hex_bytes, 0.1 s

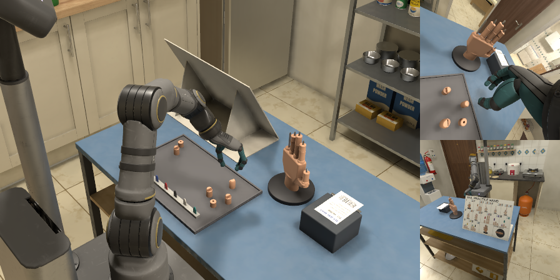R 52 970 1196, 0 100 -1, 96 0 -27, 28, tips 13 19 104, 20 59 105, 5 60 105. Base. Camera 1111, 0 59 80, 100 0 0

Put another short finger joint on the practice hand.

7A179A8A4806808888A5D800800800800800800800800800800800800
